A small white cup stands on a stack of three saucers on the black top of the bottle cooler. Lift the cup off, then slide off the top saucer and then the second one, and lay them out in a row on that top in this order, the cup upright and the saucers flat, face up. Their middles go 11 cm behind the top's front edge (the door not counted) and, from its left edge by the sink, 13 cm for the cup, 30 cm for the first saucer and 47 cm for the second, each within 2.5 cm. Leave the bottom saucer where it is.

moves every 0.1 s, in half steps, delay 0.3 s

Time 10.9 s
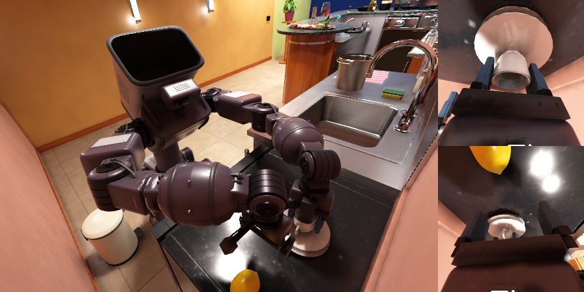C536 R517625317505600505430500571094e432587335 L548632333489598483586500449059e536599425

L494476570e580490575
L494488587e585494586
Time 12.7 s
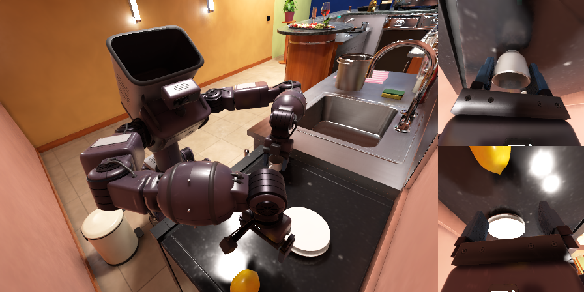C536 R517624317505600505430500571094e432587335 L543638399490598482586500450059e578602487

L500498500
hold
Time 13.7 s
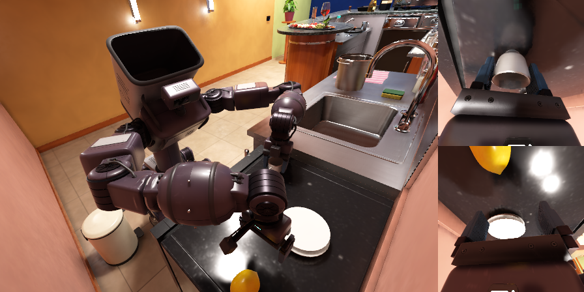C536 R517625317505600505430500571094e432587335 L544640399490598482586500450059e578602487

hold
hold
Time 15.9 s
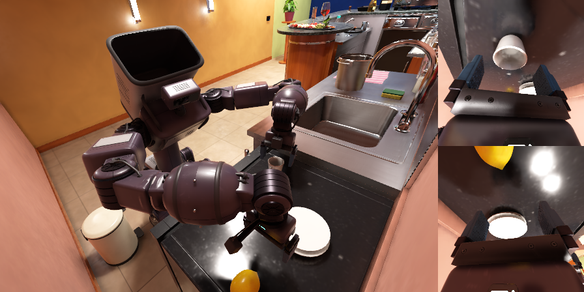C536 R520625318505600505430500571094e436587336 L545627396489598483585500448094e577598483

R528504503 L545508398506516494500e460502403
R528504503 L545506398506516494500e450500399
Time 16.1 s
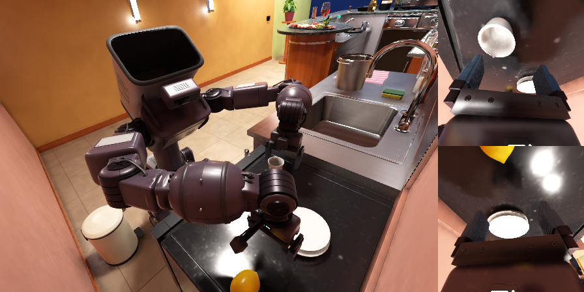C536 R524626318505600505430500571094e439588337 L549626386490599486583500444094e574597474

R524506504 L542510402506514494500e443498399
R523508502 L541512408506514494500
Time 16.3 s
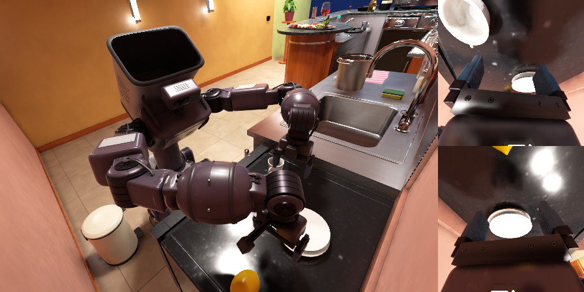C536 R528627318505600505430500571094e442588339 L555627372491599489578500437094e570597464

R520504502 L535510421505512492500
R515500502 L526504441503508493500
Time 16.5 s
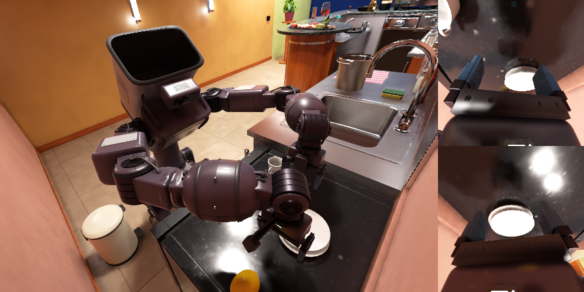C536 R529627319505600505430500571094e445589340 L559627365492599492575500434094e564597453

R512500504 L517500463501506497500
R508504502 L510504479
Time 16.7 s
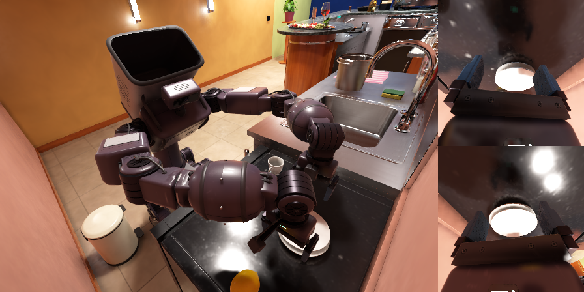C536 R532628319505600505430499571094e448589341 L562628356493600494572501431094e557597443

R506504501
hold
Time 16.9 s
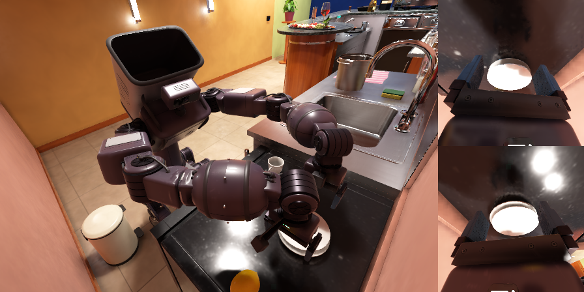C536 R533628319505600505430500571094e449590342 L564628352494600495571500429094e551596438

L500498500
R500500500
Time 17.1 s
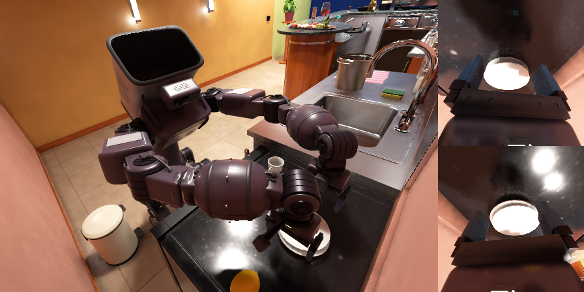C536 R534629319505600505430500571094e450590342 L565628350494600495570500429094e550597436

hold
hold
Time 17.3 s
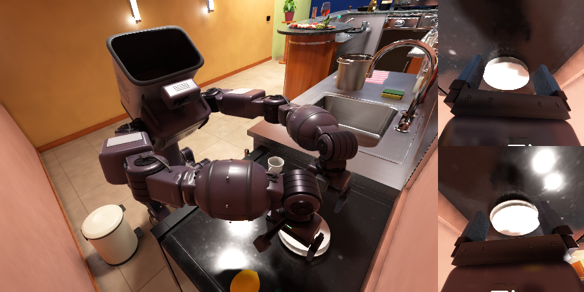C536 R534628319505600505430500571094e450590342 L565628350495600494570500429094e550597436

R499508498500500500486 L499510498502500499486
R497518499 L498518497
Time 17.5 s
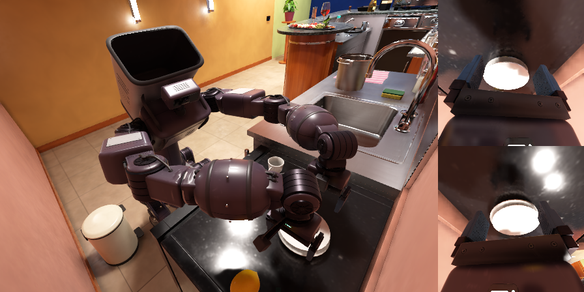C536 R534629319505600505430500571094e450590342 L565628350495600495570500429094e550597436

R496532498 L496532493
R498538497 L497540492
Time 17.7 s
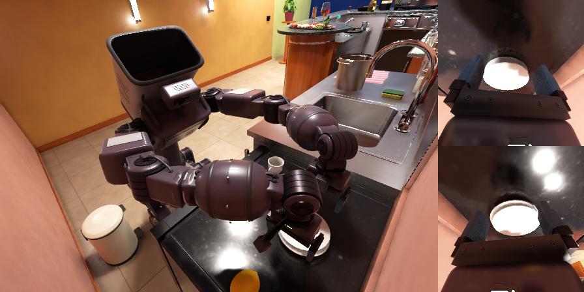C536 R534629319505600505430500571094e450590342 L565629350495600495570500429094e550597436

R498536497 L497538495
R499530498 L498530497
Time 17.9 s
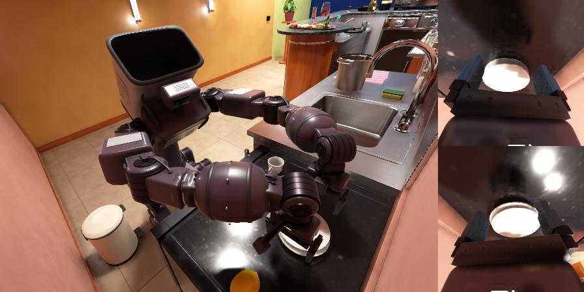C536 R533632319505600505430500571091e449592342 L564632350495600495570500429088e550599435

R501520502 L498520497
R506512506 L495514496
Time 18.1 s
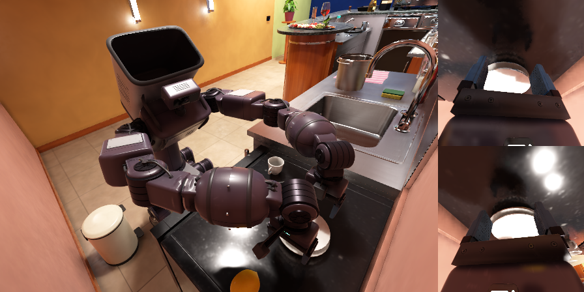C536 R533637319505600505430500571080e449593341 L564637349495600495570500429080e550601435

R508506509 L493506493
R509502511 L489502490
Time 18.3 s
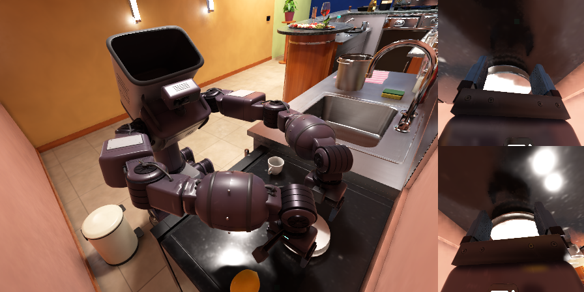C536 R533639319505600505430500571080e449595341 L564639349495600495570500429080e550602435

R508500509 L489500490
R507500507 L493500493
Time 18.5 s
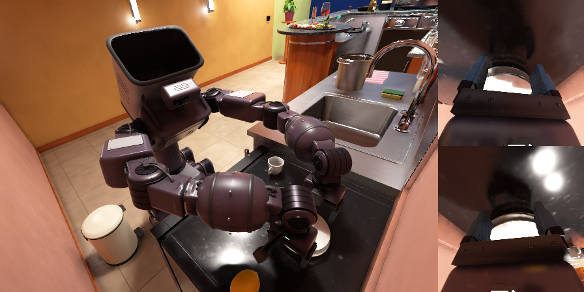C536 R534639320505600505430500571080e449595341 L563639348495600495570500429080e549603434

L493500493500500500500
R507500507
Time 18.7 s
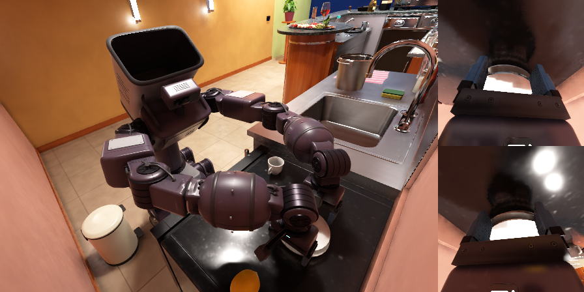C536 R535639320504600505430500571080e450595341 L562639347495600496570500429080e548603433

hold
hold
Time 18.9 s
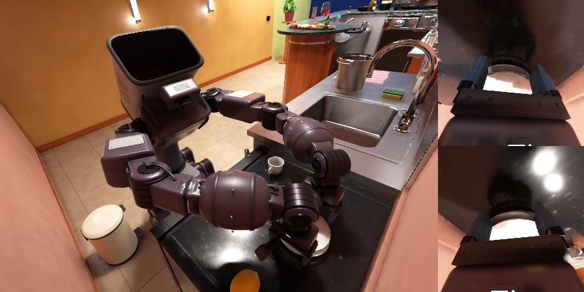C536 R535639320504600505430500571080e450595342 L563639347496600496570500429080e547603433

R496496517 L482496505
R487492527 L471492514e528492525
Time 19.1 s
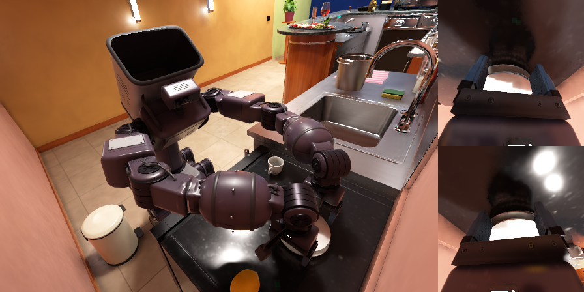C536 R535639320504600505430500571080e450595342 L563639347496600496570500429080e547603433

R477490538 L463490524e536490534
R470488545 L455488531
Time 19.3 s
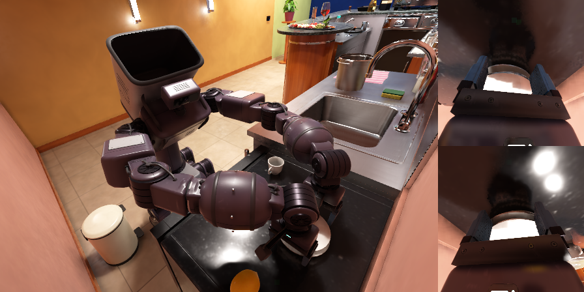C536 R533639321504600505430500571080e449595341 L561639348496600496570500429080e548603434

R458492557 L442492544
R446494568 L431496556
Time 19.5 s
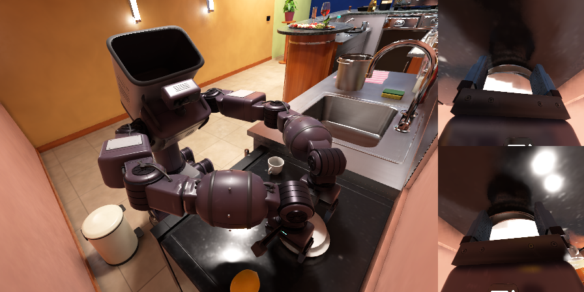C536 R531639324504600504430500571080e445594339 L559639350496600496570500429080e552601438

R437496576e432480479 L422498564e541498554
R434498579e433480483 L419498566e535496551
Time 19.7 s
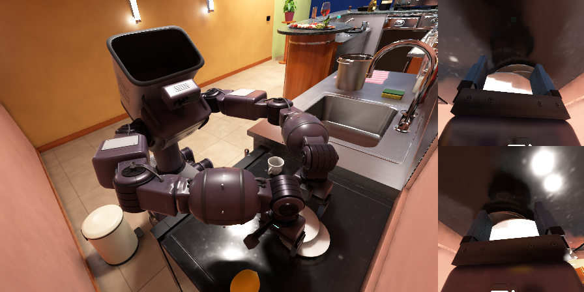C536 R527638328504600504430500571080e439592337 L554638355496600496570500429080e557601443

R434506579 L420504567e529500546
R437512576 L422514564e525506539
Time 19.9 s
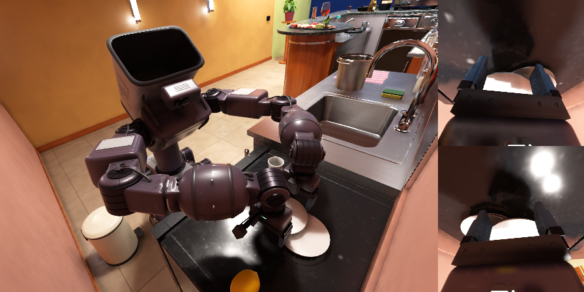C536 R520638335504600504430500571080e432590334 L547638362496600496571500429080e562601448

R444520569 L431522556
R454520558 L440522547
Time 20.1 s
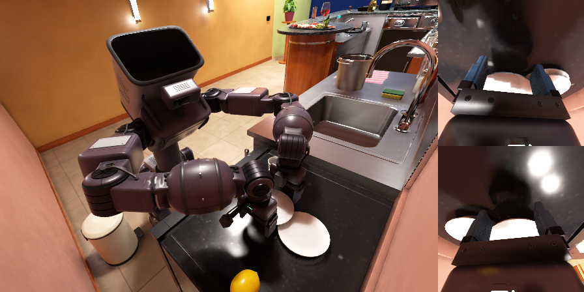C536 R510639345504600504430500571080e425589333 L538639372497600496571500429080e565601454

R468514546 L453516534497500502500
R479510534 L465512522
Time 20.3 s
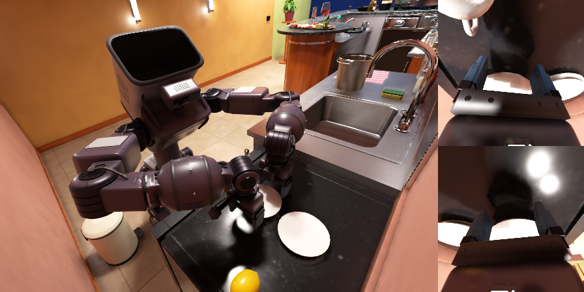C536 R505641350504600504430500571080e420589331 L533641376497600497571500429080e567602457

R491510520 L480510510
R499510510 L489510502
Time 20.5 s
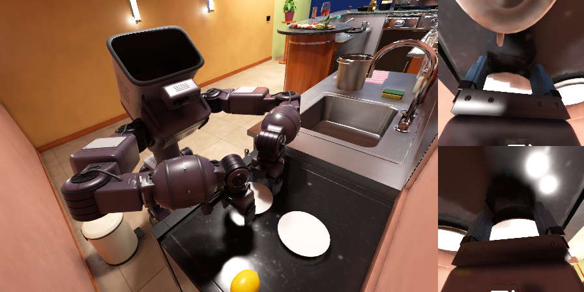C536 R501643355504600504430500571080e417589331 L528643381497600496571500430080e569603459

R503506505
hold
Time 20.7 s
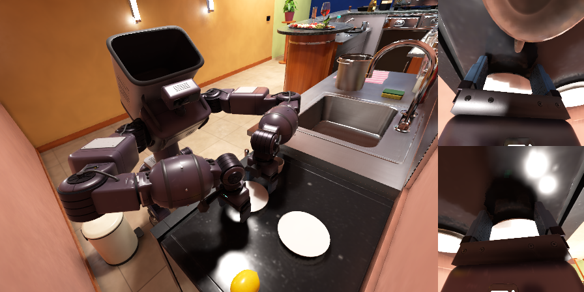C536 R499644356504600504430500571080e416590331 L527644382496600496571500429080e569604460

L495500496
hold
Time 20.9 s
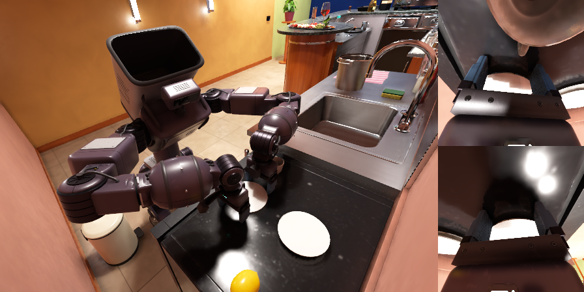C536 R499645356504600504430500571080e416590331 L527645382496600496571500429080e569604460

R503498505502500499514 L496500498498502501514
R500496500 L498496501
R496490498 L502490503
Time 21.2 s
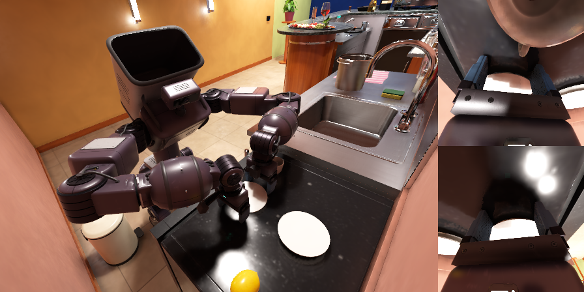C536 R499645356504600504430500571080e416590331 L527645382496600496571500429080e569604460

R495474496 L505474504
R500456496 L507458503
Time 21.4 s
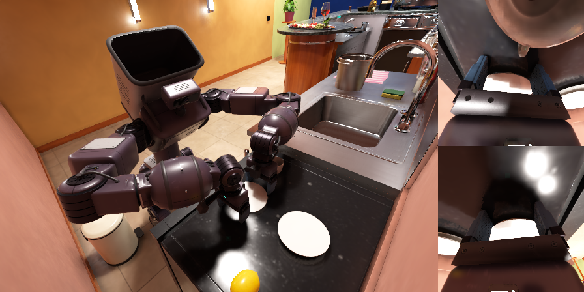C536 R499645356504600505430500571080e415590331 L527645383496600496571500429084e569604460

R509442487e500474507 L515444493e496466500
R521442473 L528442480
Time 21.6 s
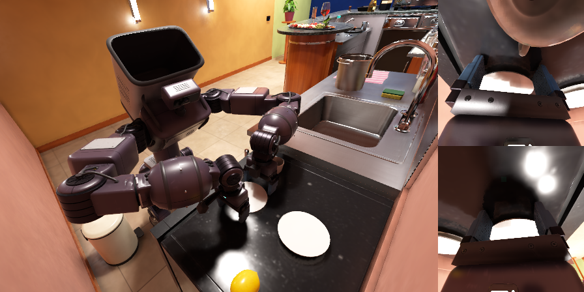C536 R499642356504600505430500571094e414589331 L527643383496600495570500429094e570603461

R541460453 L547462458
R560488434 L567488441
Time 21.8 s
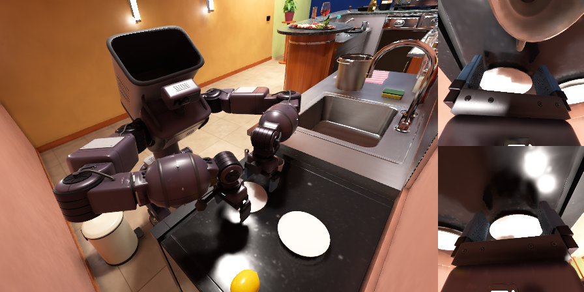C536 R499636354505600505430500571094e414587331 L528637382496600495570500429094e569600461

R572502423 L579502431
R571500425 L578500429
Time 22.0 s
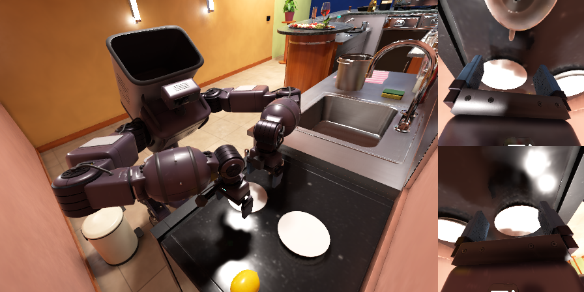C536 R503631350505600505430500571094e417585332 L533631379495600495570500429094e568598459

R569496426e566506518 L575496431e469494451
R567500427e571506522 L574500434e464492447
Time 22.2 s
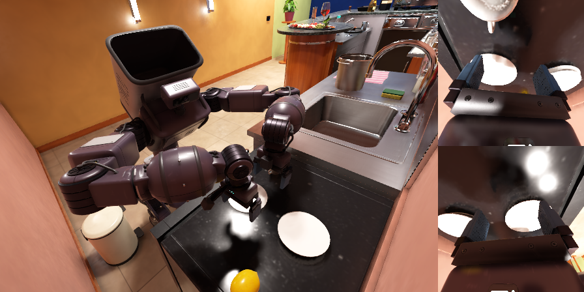C536 R509631344504600506430499571094e423587333 L539632373495600496570500429094e566599455

R565504430 L572504438
R556502439 L562502444
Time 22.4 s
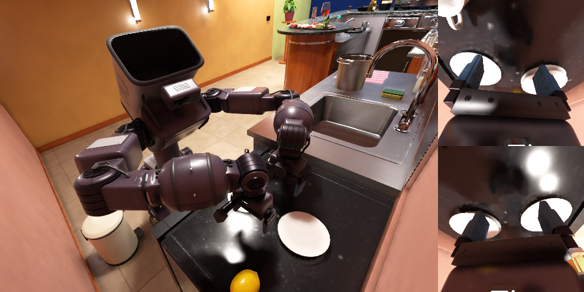C536 R516631336504600506430499571094e430588334 L547631366495600496570500429094e563599450

R543500452 L546498457501500497500
R531498466 L533498470
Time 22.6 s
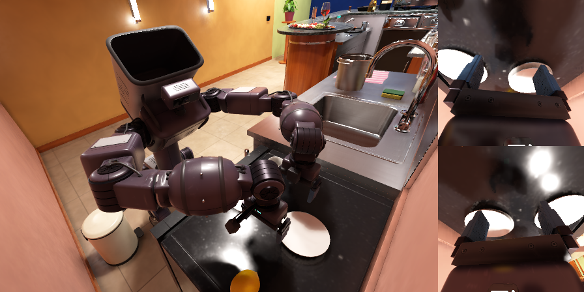C536 R523631328504600506430499571094e438589337 L555632359495600495570500429094e558598445

R519500481 L520500480
R511500491 L511502491
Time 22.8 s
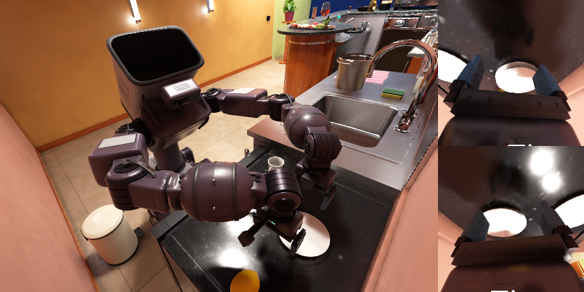C536 R528631322504600506430499571094e444591339 L561632353495600495570501429094e553598439

L502500496
hold
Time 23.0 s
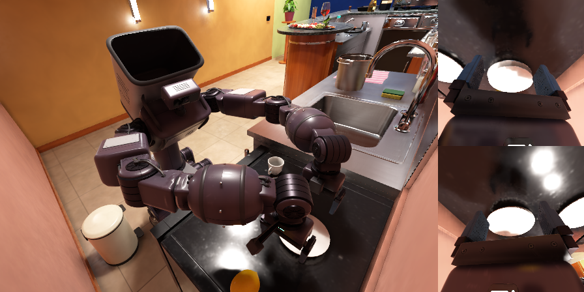C536 R531631318505600506430499571094e448591341 L564631351495600496570500429094e550598436

hold
hold
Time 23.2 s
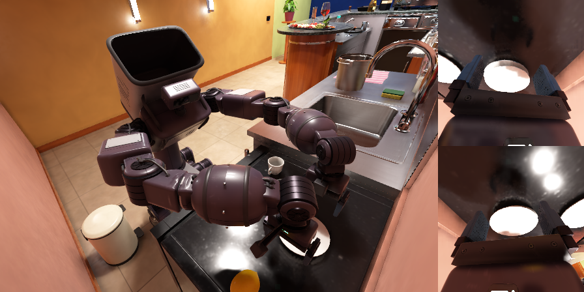C536 R532631318505600505430499571094e448591341 L565632350496600496570500429094e550598435

R500510496500500500486 L500510496500498500486
R500518493 L496520490
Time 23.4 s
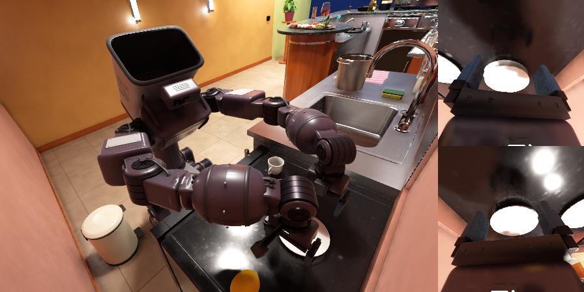C536 R532631318505600505430500571094e448591341 L565631350496600496570500429094e550598435

R502530492499500498500 L493532485500500500500
R503536493 L495536484
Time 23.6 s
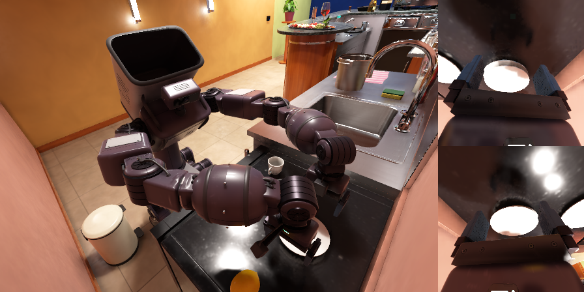C536 R532632318505600505430500571094e448592341 L565632349496600495571500429094e549599435

R500534496 L496534490
R499528498 L497528495
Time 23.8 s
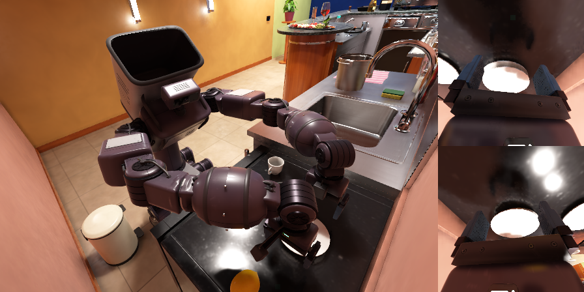C536 R532636317505600505430501571081e448593341 L564637348496600496571500429081e548600434

R501520502 L495520496
R505512504 L493512493
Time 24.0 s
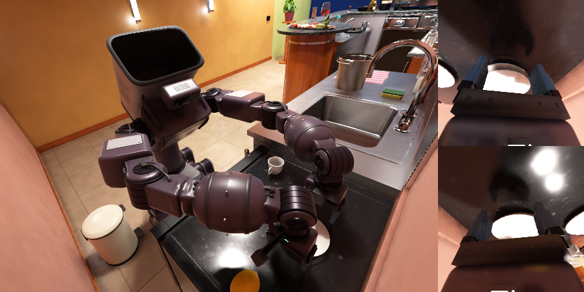C536 R532639316506600505430501571080e448595340 L564640347496600496571500429080e547602433

R510506508 L492504491
R512502511 L492502491
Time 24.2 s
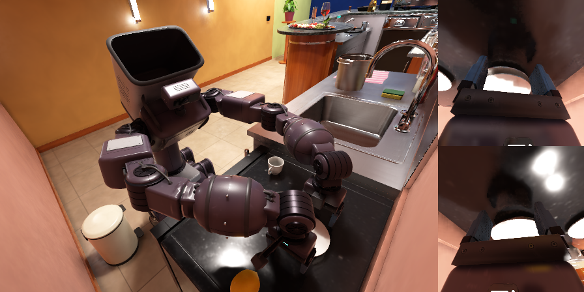C536 R532641316505600505430501571080e448596340 L563641346496600495571500429080e547604432

R509500511 L490500492
R507500507 L491500494
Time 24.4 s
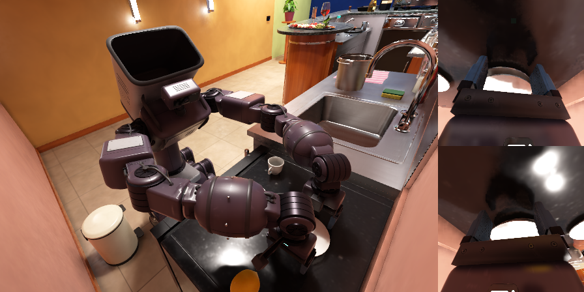C536 R533641317505600505430501571080e449596341 L563642345496600495571500429080e546604431

L493500493
hold
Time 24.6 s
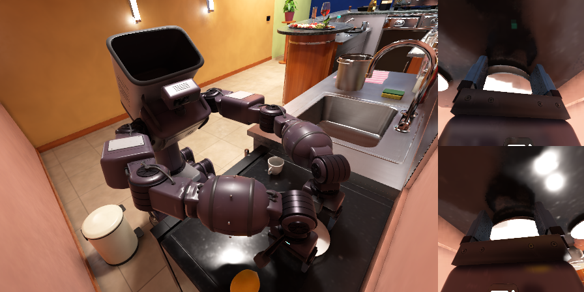C536 R534641318505600504430501571080e450596341 L562642345496600496571500429080e545604431

L492500495
L492500495498500501500
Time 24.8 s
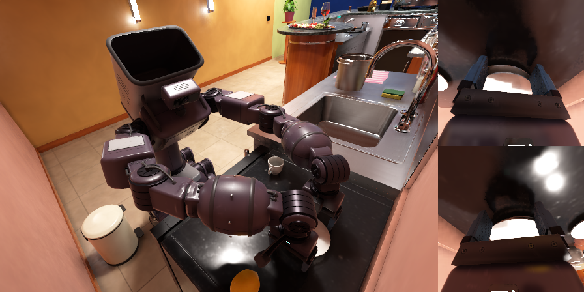C536 R534641318505600504430501571080e450596341 L562642345496600496571500429080e544604430

hold
R504498510 L491500496
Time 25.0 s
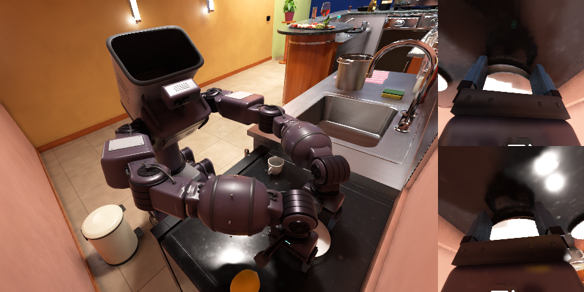C536 R534641318505600504430501571080e450596341 L562642344497600496571500429080e544604430

R495496515 L482496502
R484492520 L471492507e520490520
